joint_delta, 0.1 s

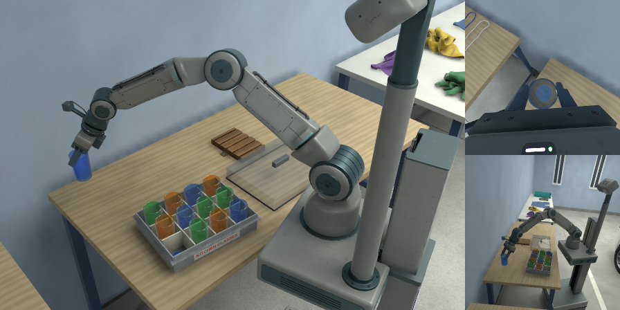R joints 1 50 27 70 -28 33 10, 787 196 210, 50 19 -85, 37 -93 0, 55. Torso joints 599. Base. Camera -216 977 1076, 41 -69 -59, -86 -51 -1

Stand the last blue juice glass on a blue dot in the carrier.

R506392493652506453545491 B500500500
